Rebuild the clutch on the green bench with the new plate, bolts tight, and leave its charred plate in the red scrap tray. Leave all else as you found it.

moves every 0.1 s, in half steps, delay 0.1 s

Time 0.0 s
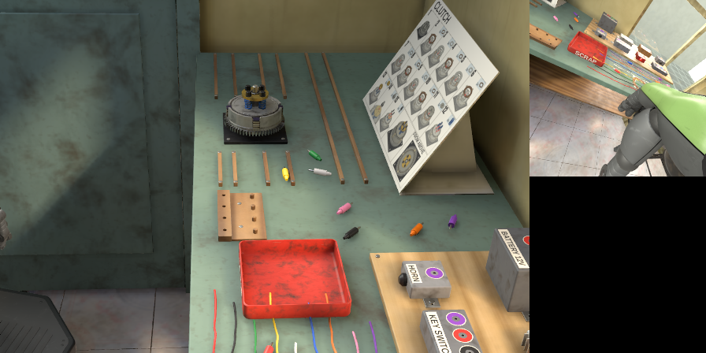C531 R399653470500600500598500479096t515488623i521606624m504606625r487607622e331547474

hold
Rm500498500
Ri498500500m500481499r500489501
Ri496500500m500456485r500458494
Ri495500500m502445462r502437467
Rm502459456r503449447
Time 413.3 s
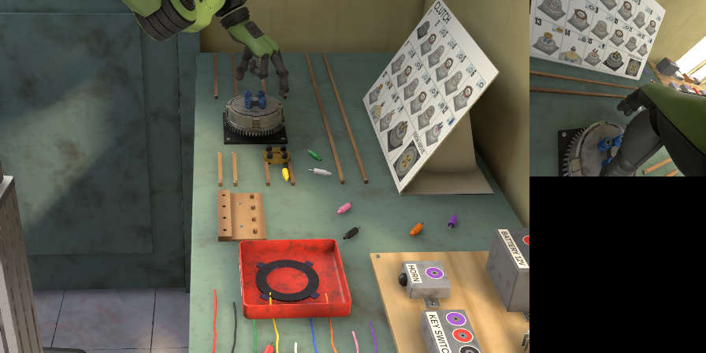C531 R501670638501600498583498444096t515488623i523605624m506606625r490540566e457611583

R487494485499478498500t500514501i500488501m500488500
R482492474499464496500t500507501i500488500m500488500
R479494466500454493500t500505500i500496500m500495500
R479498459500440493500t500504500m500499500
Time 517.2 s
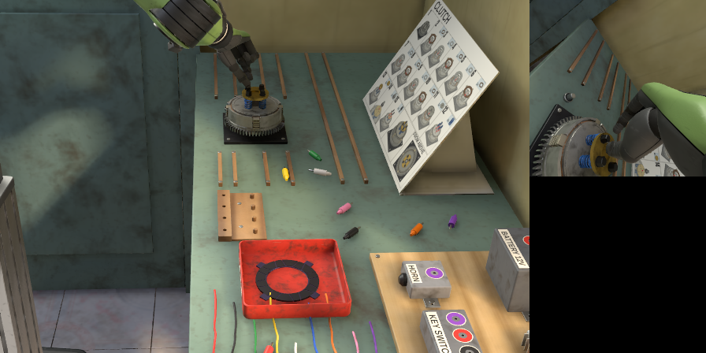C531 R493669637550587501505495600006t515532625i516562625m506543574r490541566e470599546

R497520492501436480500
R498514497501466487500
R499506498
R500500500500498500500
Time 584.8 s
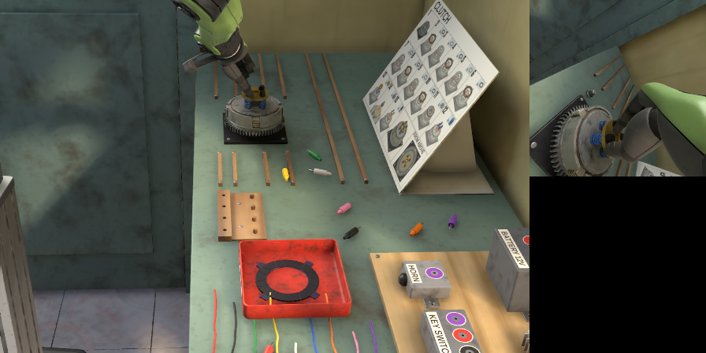C531 R494671630548587512480497598006t515531625i515562626m506543574r490540566e478586541

R500502500500500500500
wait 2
R500500500500502500500t500506500i501495500
Rt501510497i502491497r500500499
Rt500504500i501496500r499500500
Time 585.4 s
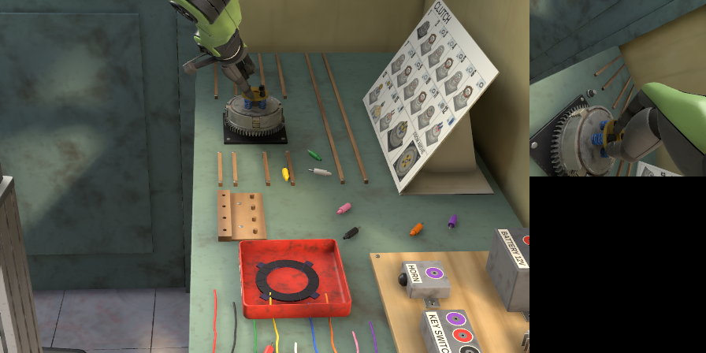C531 R494672630548587512481497598005t515532625i515561626m506543574r490540566e477587540

R500500500501504502500t500510497i501491497m500500499r500500499
R498500501499514503500t501517494i502485494m500500497r500500497
R499500503499526506500t502518493
R501500504501544509500t502513495i502488495m500500497r500500497
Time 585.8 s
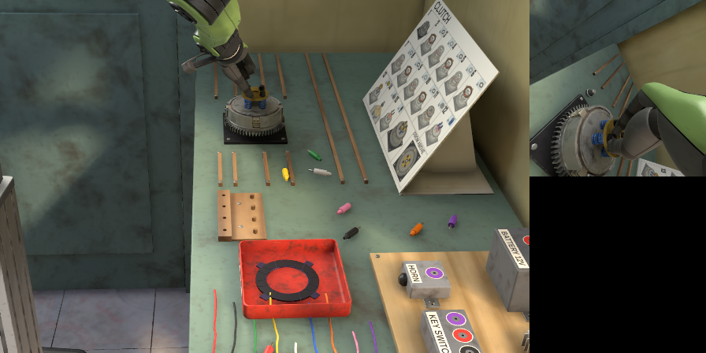C531 R494672630547588510485497599000t515536624i516557625m506544573r490540565e477588540

R501500504501558512500i502489496m500500497r500500497
R502500503502566513500t502514495i502488496m500500497
R502500503504568512500t503517494i503485494m500500497r500500497
R503500505505566514500m500500497r500501497
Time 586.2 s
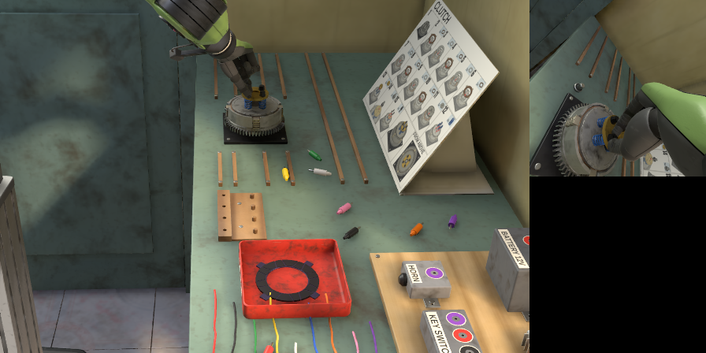C531 R494672630541591494523496597000t515536624i516557625m506544569r490540561e472595542

R504500502506566513500m500500497
R504498502508566512500t504515494i502485494m500500497r500501498
R504498502508568512500
R504500499512568511500t504515495m500501498r500501498
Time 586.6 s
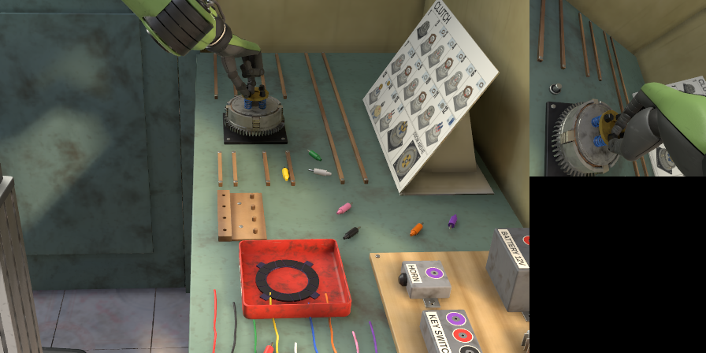C531 R494672630526595482565496576000t514537624i517557625m507544565r490541558e466604548

R504500499514566510500
R503498498515566507500t504517494i502484493m500501498r500501499
R503500498516568506500i502484494
R502500496517568503500t505516494i502485494r500501500
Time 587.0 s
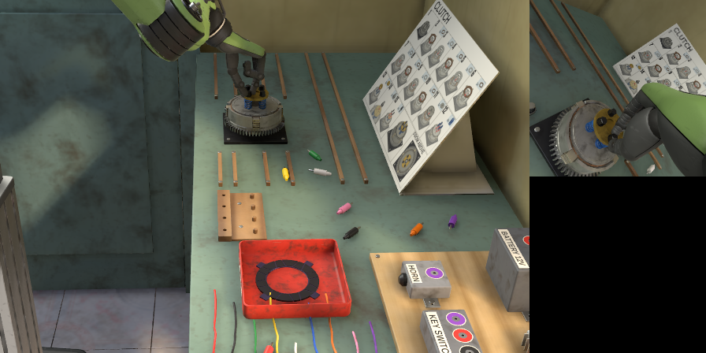C531 R494672630511598482593497536000t514537624i517557625m507545563r490542556e463609556

R502500496516566501500
R502500496517566500500
R499500496518566497500t505515495i501487495
R499500496517562496500
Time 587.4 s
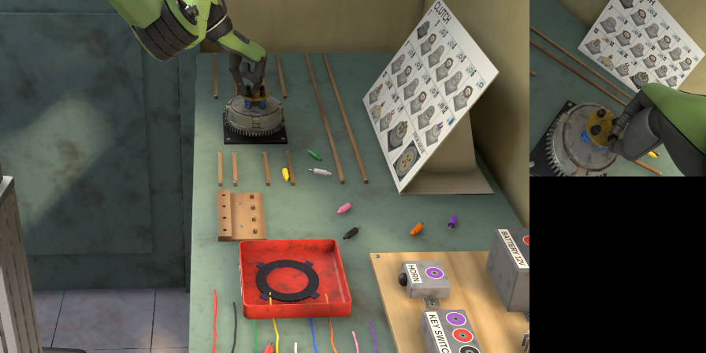C531 R494672629503600492599497489000t514537624i517557625m507545562r490543556e460612563

R499500498514554495500
R499500498508532497500t508515495i502487495
hold
R500500500500502500500t511513496i502488496
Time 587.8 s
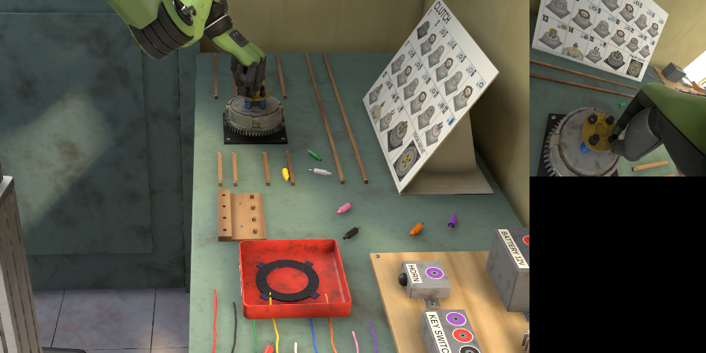C531 R494672629504600500589497454000t510537624i516557625m507545562r490543556e457614568

R500500500i502489496
Rt508510497i501492497
Rt503503499i500497499
R501498502500496500500t500499500i500501500
R501492502496484501500t500498500i500502500
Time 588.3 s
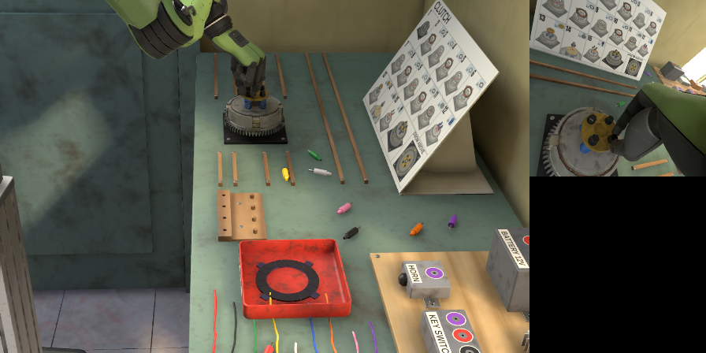C531 R494672629504600500588496453000t511536624i516557625m507545562r490543556e457614569

R501486502491470501500t500497500i500503500
R504482502485450503500i499502500
R509484503480434502500t501498500m500500502r500499503
R515490504474426501500t503498500i500501500m500499507r500498506
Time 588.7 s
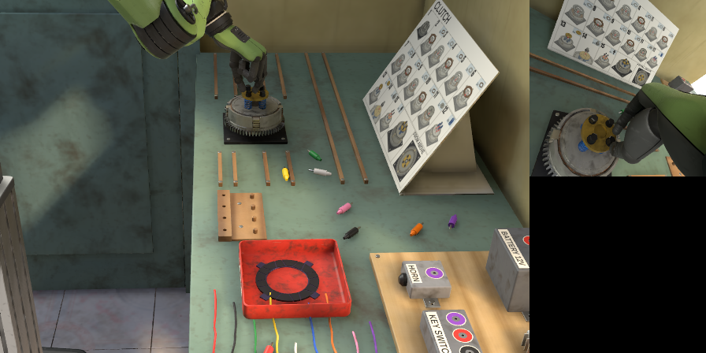C531 R495669630503600494596495473004t511533624i516560625m507545562r490543556e459612565

R519496506473424499500i500501500m500499505r500497507
R522500507473424497500t503499501i500501500m500499507r500498506
R521502505475426493500m500500505r500499504
R514506503480426492500m500500505
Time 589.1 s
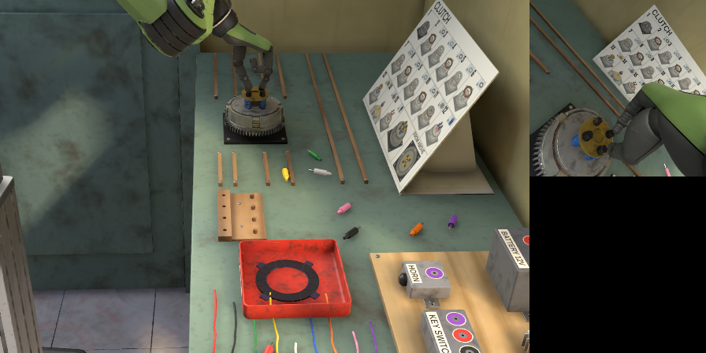C531 R500668630513597478594495534006t514531624i516562625m507543570r490540564e465607558

R507512500484426491500
R502516499490438492500m499500502r500500501
R499518498494456495500
R497512499496476498500m500500501
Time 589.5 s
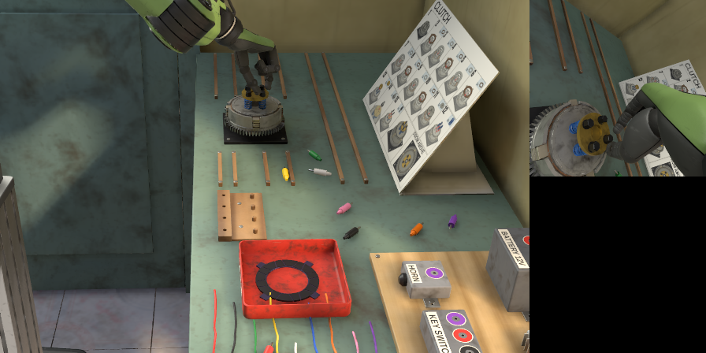C531 R502670630529593478570495571006t515531625i516562625m506544573r490540565e468604552

hold
hold
hold
R500500500t500505500i500497500
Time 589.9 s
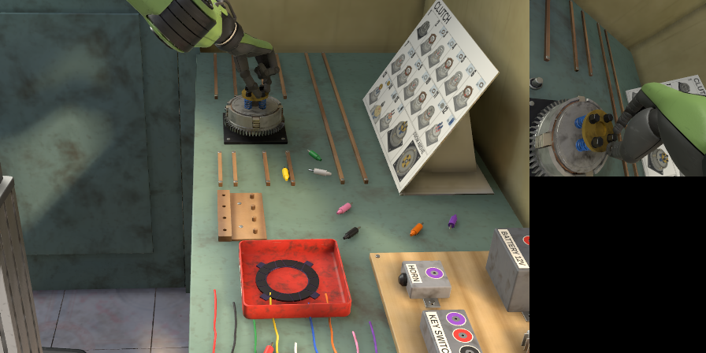C531 R502671630532592479562496578006t515531625i516562625m507544574r490540566e468603551

R501502502501502502500t500506500i500496500
Rt500503500i500496500
R499500503501504502500t501504498i500498499
R500500500501512502500t503513496i502491497m500500498r500501498
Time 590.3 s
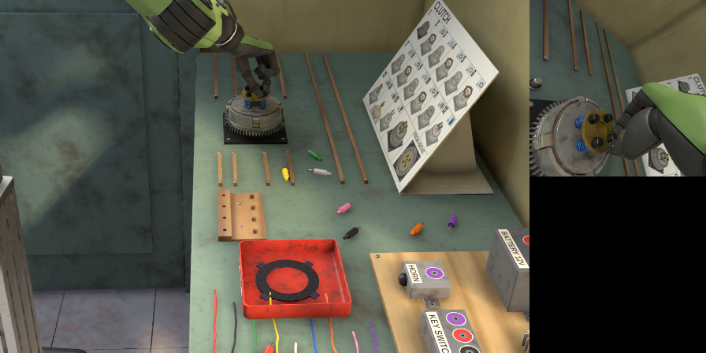C531 R502672630531593479563496577003t514534625i516559626m507544574r490540566e468603551

R501500502503526505500t503520492i503484493m500500497r500500497
R502500503507542507500t505526489i504478490m500500497r500500497
R502500503508556509500t505525489i504477489m500500497r500500497
R504500502510564508500t506526489i504476489m500500497r500500497
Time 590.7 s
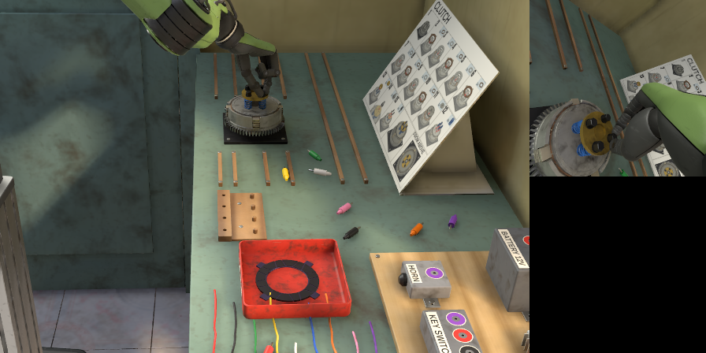C531 R502672630521595476582496557000t512537623i517556624m507544571r490540562e465607556

R503500501512566506500t507527488i504476488m500500497r500500497
R503500498513566505500t509526489i504478489m500500497r500501497
R502500496514564503500t510524490i503480490m500500497r500501497
R502500496516564501500t511523491i504481492m500500497r500501497
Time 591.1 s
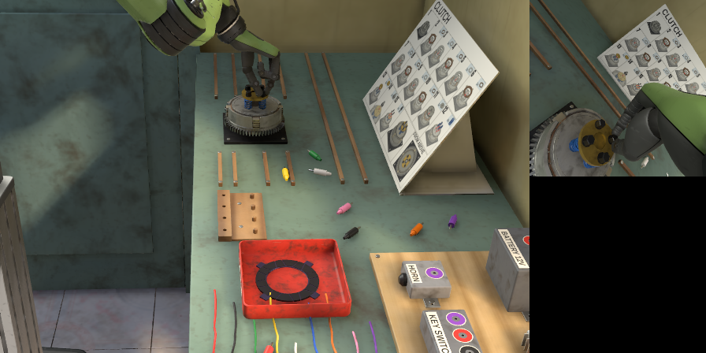C531 R502672631508597478598496519000t509537623i516555624m507544568r490541559e463609563

R499500496518564497500t510522491i503483492m500500497r500501498
R499500496518564495500t510521492i503483493m500500497
R499500496520564494500t509516495i502487495m500501498r500501499
R499500496520564491500t509516494i502485494m500501498r500501499
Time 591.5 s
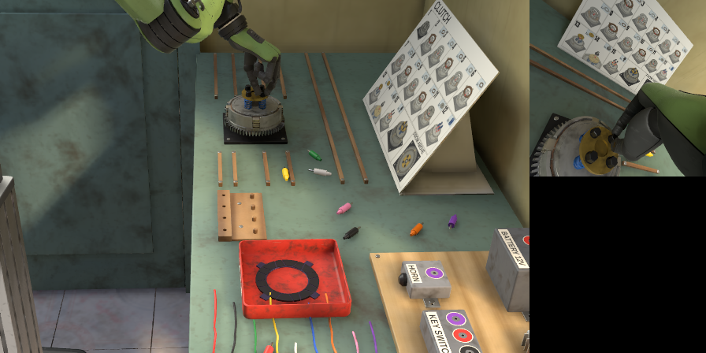C531 R502672630502599489596495474000t511538623i516557625m507544564r490542557e460611570

R499500496521564488500i503485494
R498502497521564485500t508516494
R498502497522564482500t507517494i503484493
R498500497521564481500t507518493i503482492
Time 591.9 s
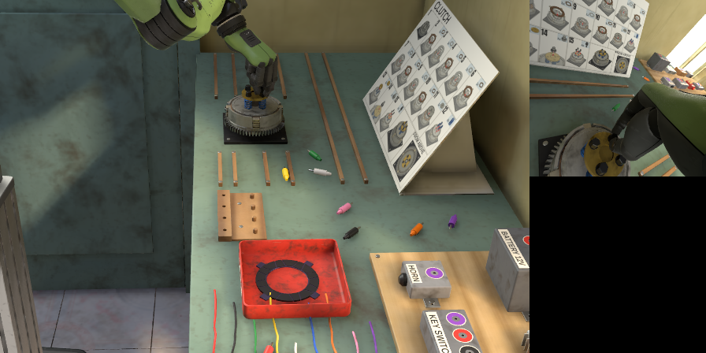C531 R501672630511599503570495429000t513538623i517557625m507545562r490543556e458612577

R497502499521564481500t507519492i503480491
R497502499516560481500t506521492
R498500501513552484500t507521491i501478489
R501500502508532490500t507521491i499477488
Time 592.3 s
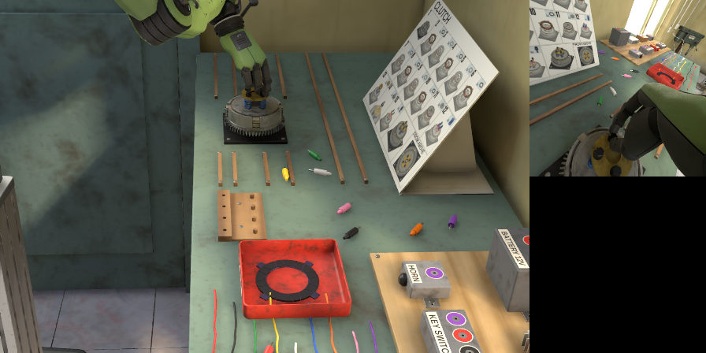C531 R501672630524597507538497408000t513539623i522557625m507545562r490543556e456613581

Rt509518493i500479490
Rt509516495i502484494
Rt508518493i503483493
Rt507521492i504481492
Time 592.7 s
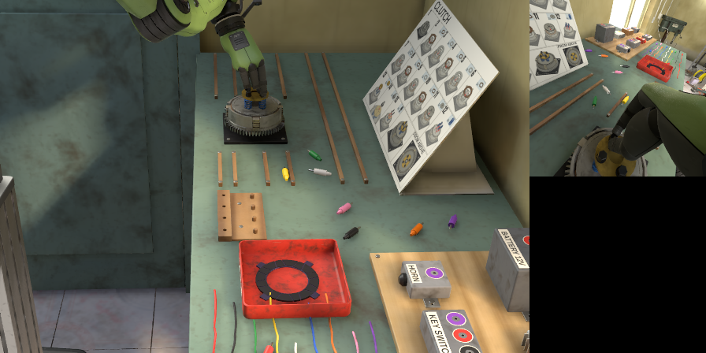C531 R501672630528596507529499404000t515537624i516557625m507545562r490543556e455613584

Rt504516494i502484494
Rt501505498i500494498
R506498498500496500500t500498500i497500499
R504492499495480506500t500497500i499502500
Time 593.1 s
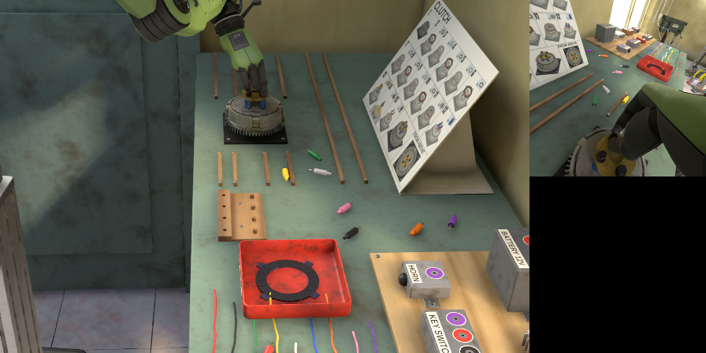C531 R501672630528596507530498405000t514537624i517558625m507545562r490543556e455613584

R504484499489460512500t501497500i499503500
R502480503480434521500t501499500
R497482507474416525500t500497500m500499503r500499503
R492488513471406525500m500499504r500499505
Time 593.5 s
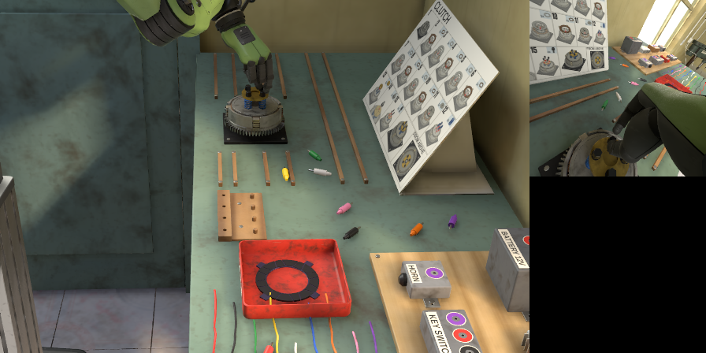C531 R501669630515599505561494421004t515534624i516561625m507545562r490543556e457612579

R486496519473402521500m500499508r500499505
R482500523479402515500r500499506
R477500523481402508500i499501500m500500503r500499505
R478500520484402501500m499500502r500499504
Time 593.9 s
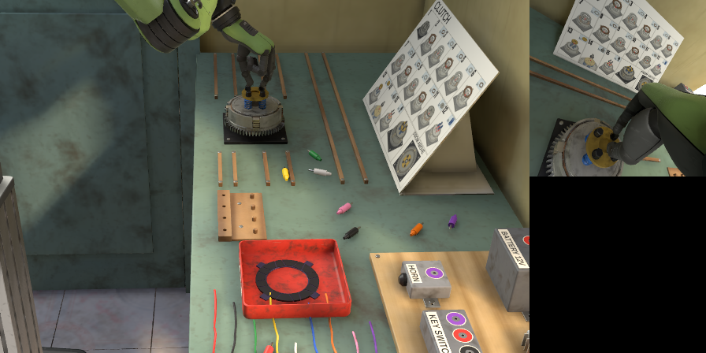C531 R498668634503600491599496488006t515532624i516562625m507544570r490541564e460611568

R476502519483402497500t500500501m499500502
R479508515481402494500
R484514511479406490500m500500502
R488518508480422489500m500500502
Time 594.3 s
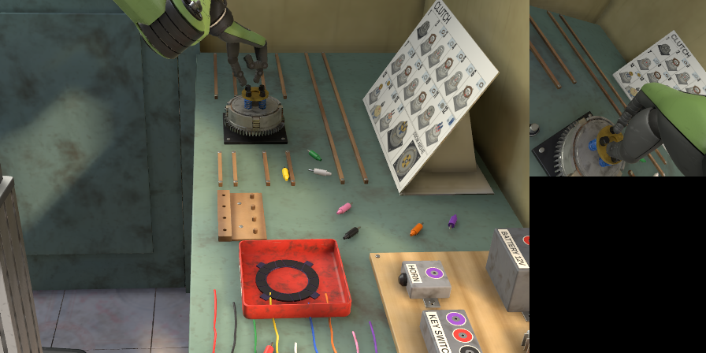C531 R494669637516597484583495555006t515532625i515563625m506543572r490540566e463609558

R493518505486444490500m500500502
R497512502494470495500
R499506498
R499502498500498500500
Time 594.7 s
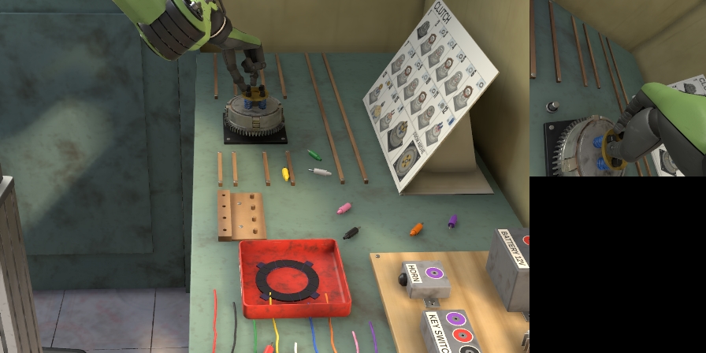C531 R494671638525595483566496575006t515532625i515563625m506543574r490540566e463608555

hold
hold
Rt501505500i501497501
R503502501500502500500
Ri501495500
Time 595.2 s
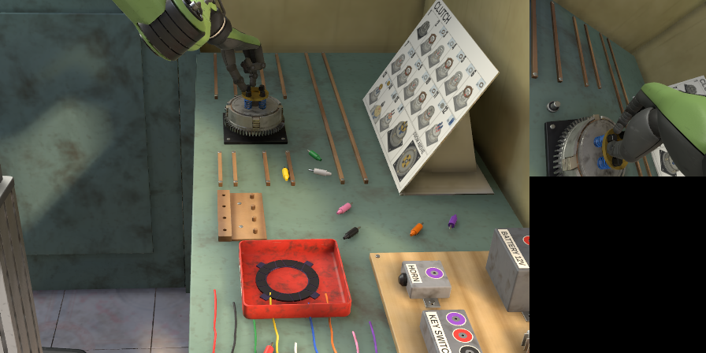C531 R493671637525595483565496576005t514533625i515562625m506543574r490540566e463608554

R503502501500504500500t501505499i500495499
R503502501502514503500t502510497i501491497m500500498r500500498
R506502501507526507500t502511496i501490496m500500497r500500497
R507502500512544511500t502511497m500500497
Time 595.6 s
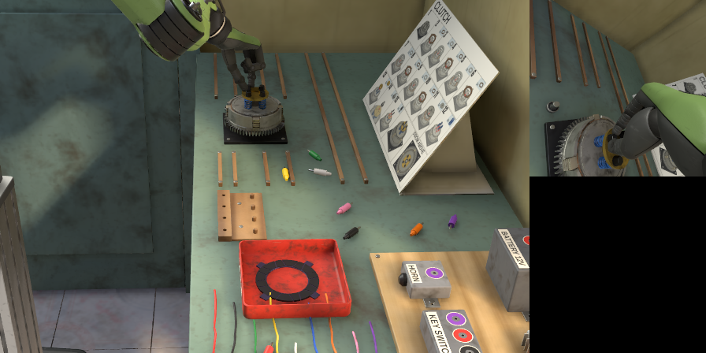C531 R493671637524596482568496573000t514536625i516558626m506543574r490541565e463609555

R506502498515558511500t503512497i501491497m500500497r500500497
R505502497518564512500t504516495i502487496m500500497r500500497
R505502497518566509500t506517494i503486495m500500497
R507502495517566507500t506515495i502487495m500500497r500501497
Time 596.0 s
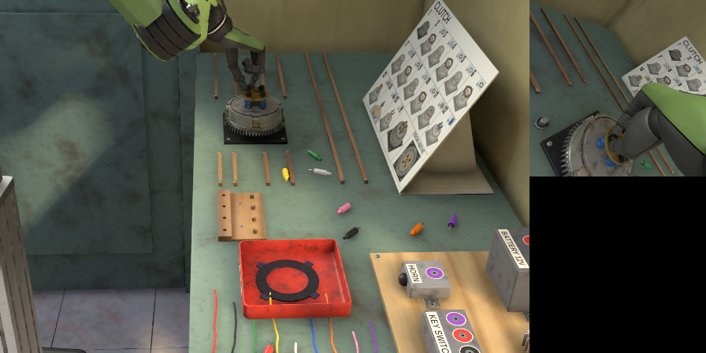C531 R494671637509599487592497539000t511537624i516557625m506544569r490541561e461611561

R505502497515568507500t505507498i500495498m500500497
R504502495513568505500m500500497r500501497
R502502496512568504500t504509497i501494498m500500497r500501498
R502502496509568503500t504511497i501492498
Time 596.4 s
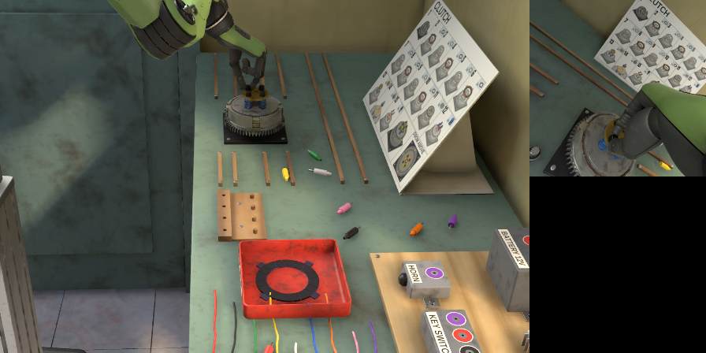C531 R494671637501600495600499498000t513536624i516557625m506544566r490542558e459613566

R501502497507568500500t504513496i502490497m500501498r500501499
R501502497504566499500t504514495i502489496
R499502498503566498500t504513496i502490496
R499502498502562496500t504512496i501491497m500500499
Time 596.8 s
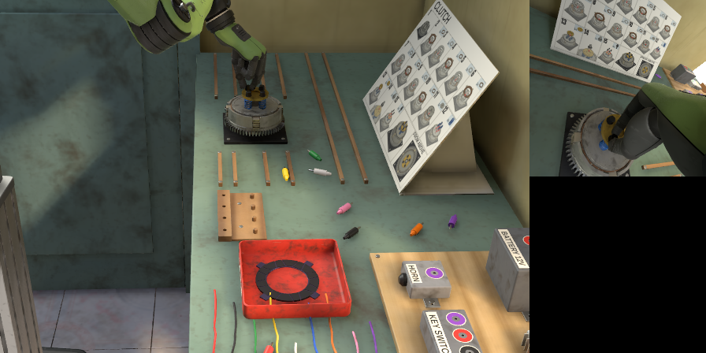C531 R494671637500600501586501449000t513537624i517557625m506545564r490543556e455614579

R499502498502554496500
R500502500501534497500t504514496i501490497
Ri501489496
Rt505513496
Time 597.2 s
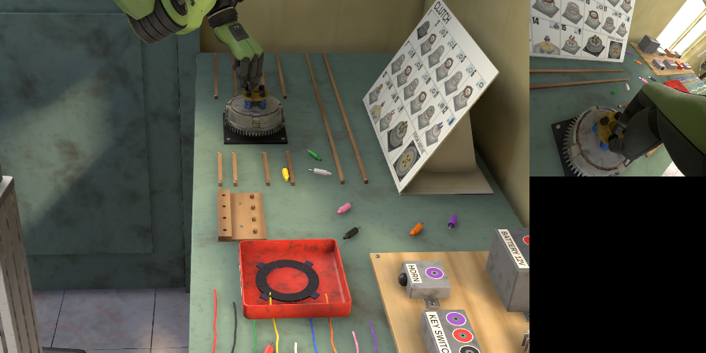C531 R494672637503600502566500425000t513537624i516558625m506545563r490543556e453613585

Rt505511497i501490497
Rt504508498i501493498
Rt501503499i500498499
R500500500498496501500t500499500i500501500
R502494499498480501500t500498500i500502500
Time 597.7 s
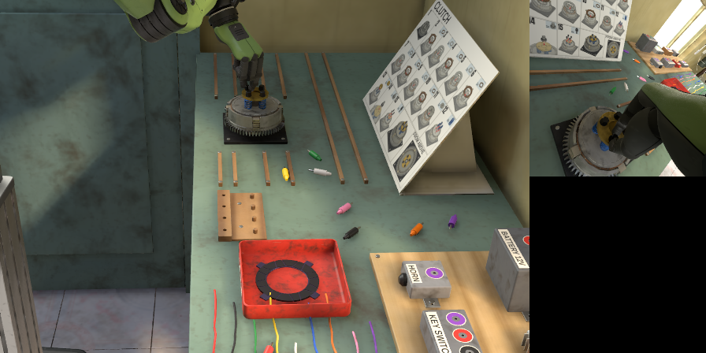C531 R494672637503600502566500425000t513537624i516558625m506545563r490543556e453613586

R502486499497460502500t500497500i499503500
R505482494495436503500t500497500i499503500
R510482490491416501500t501497500i500502500m500500501r500500501
R517490486483408500500t502498500i500501500m500499505r500498505
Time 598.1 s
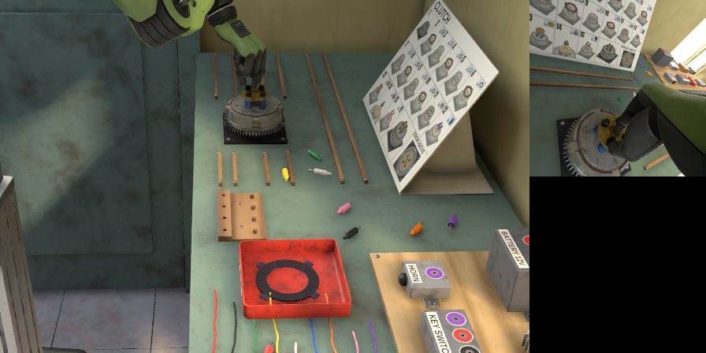C531 R494669637501600500583500444004t512533625i515561625m506545563r490543556e456613579

R521496485474406498500m500499504r500497506
R524500486466406497500m500499507r500498507
R521502485464406493500t501500500
R515508487469406490500m500501504r500500503
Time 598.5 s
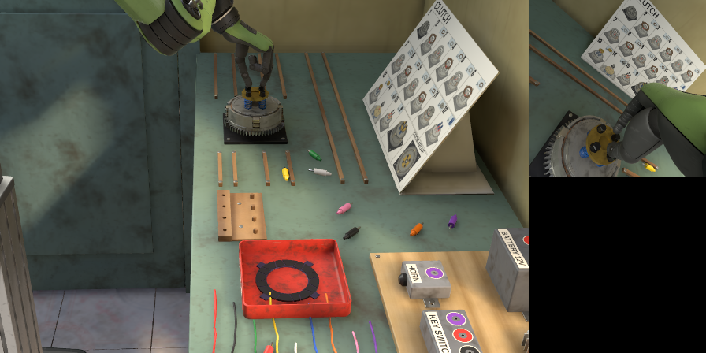C531 R500668633508598482598495517006t514531625i516562626m506543569r490540563e463609562

R506514488476408490500m500500502r500500502
R500516493484424491500m500500502
R498518497491446494500m500500502
R498512501496470498500m500500502
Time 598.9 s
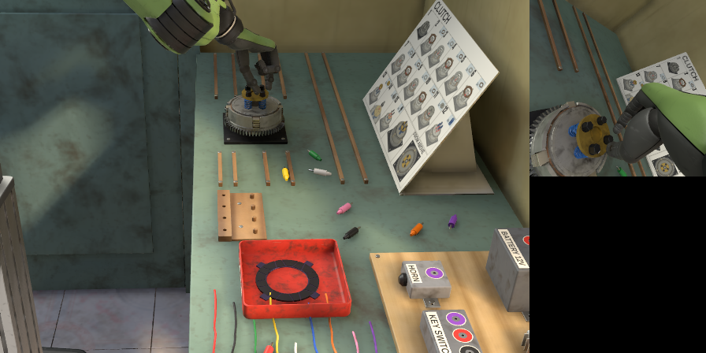C531 R502670630526594477575495566006t515531625i516562626m507543572r490540566e467605554

R498506501
hold
Rt501500500
Rt501505500i500496500
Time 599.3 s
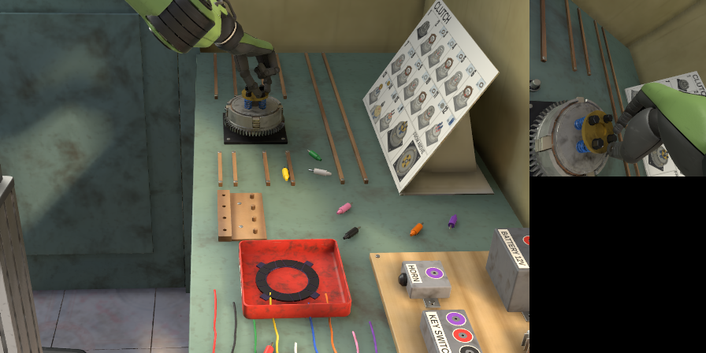C531 R502671631531593479565496576006t513532624i516562626m507543574r490540566e468603551

Ri500495500
R503502501t501503500i500496500
R503502501500502500500t502509497i501491497m500500499r500500499
R503502501500504500500t503515494i503485494m500500497r500500497
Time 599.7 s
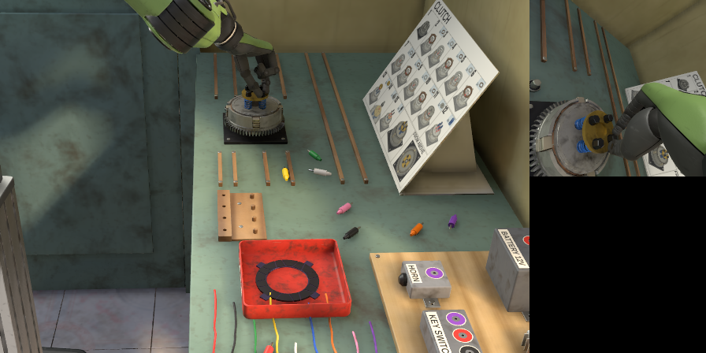C531 R502671631531593479565496576001t513534625i516558626m507543574r490540566e468603551

R504502499501512502500t503517494i503484493
R503500501503524505500t503518493i503483493m500500497r500500497
R503500501506538505500t504523491i503480491m500500497r500500497
R504502499507550507500t504520492i503482492m500500497
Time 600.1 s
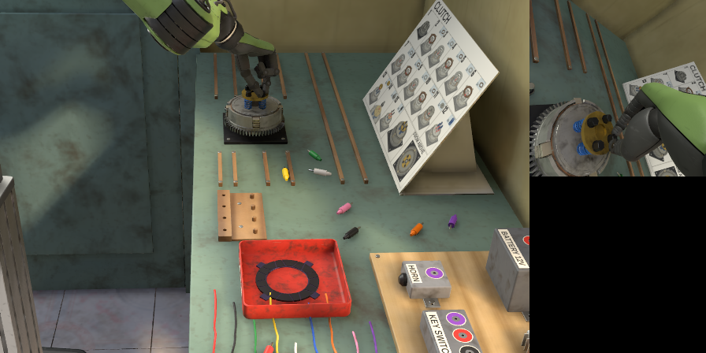C531 R502671630525594477576496565000t513536624i518556625m507544570r490540562e466606554

R504502499510556508500t504517494i501486494m500500497r500500497
R504504499510558508500t505518493i499484493m500500497r500501497
R505502497511558505500t507520492i503482492m500500497
R504502495512558504500t508521492m500500497r500501498
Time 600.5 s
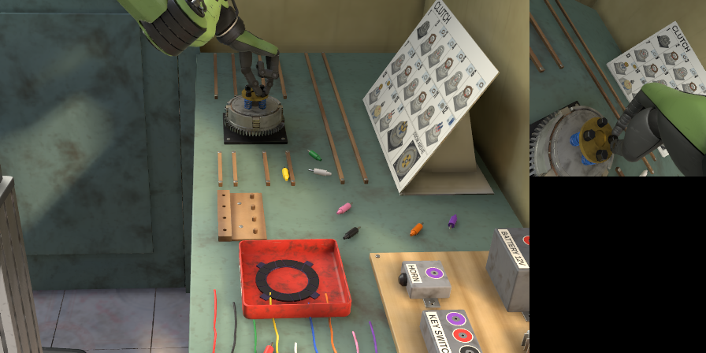C531 R502672631512596476594496534000t511537623i516556625m507544567r490541559e464608560

R504502495513558501500m500500497r500501498
R502502496514556500500i503483493m500501498
R501502494515552497500t509520493r500501499
R501502494512546496500
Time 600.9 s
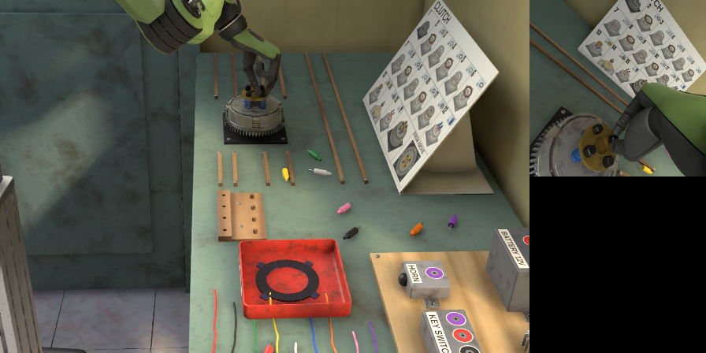C531 R502672631503599484599495491000t511537623i516556625m507544563r490542556e461611568

R499502496508528497500t509518494i503484494m500501499r500501499
R501502497t509517494i503485494
R501502497500502500500
Rt509516494i501486494
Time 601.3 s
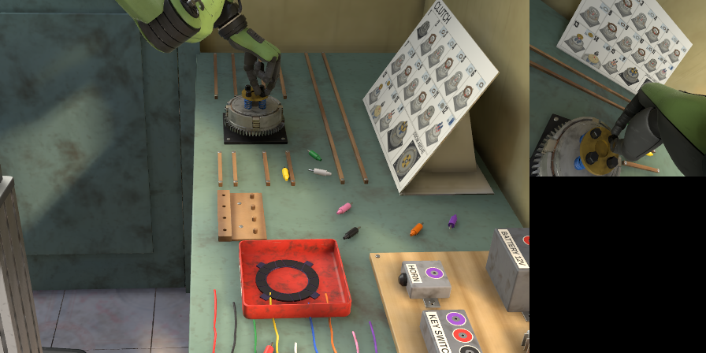C531 R502672630502599488597495478000t511537623i517556625m507545563r490543555e460611570

Rt507512496i501489496
Rt502504499i500496499
R500500500500496500500t500499500i501501500
R500494500494482502500t500498500i500502500
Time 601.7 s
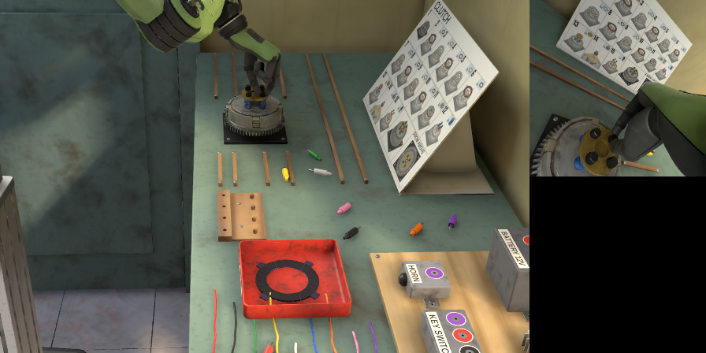C531 R502672630502599487597495478000t511537624i517557625m507545562r490543555e460611570

R501488502488462501500t500497500i500503500
R499482506483438500500
R496484512479418498500i500501500m500500501r500499501
R494490519479408495500t502498500i499501500m500499505r500499505
